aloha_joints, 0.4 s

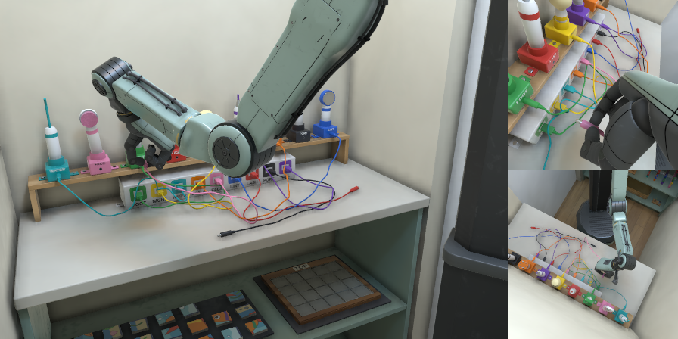R joints 1 29 84 -28 -111 121, 678 -102 152, 39 6 -92, -54 -80 -28, 0, tips 23 43 128, 25 66 131, 8 55 75, -14 52 67. Torso joints 794. Base. Camera -127 633 533, 51 -79 -35, -84 -54 -2
[0.009, 0.511, 1.464, -0.485, -1.941, 2.105, 0.00, 0.023, 0.043, 0.128, 0.025, 0.066, 0.131, 0.008, 0.055, 0.075, -0.014, 0.052, 0.067, 0.794, 0.000, 0.000, 0.000]

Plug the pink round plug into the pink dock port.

[0.020, 0.679, 1.184, -0.272, -1.805, 2.136, 0.00, 0.026, 0.067, 0.113, 0.030, 0.043, 0.113, 0.008, 0.054, 0.075, -0.014, 0.052, 0.067, 0.794, 0.000, 0.000, 0.000]
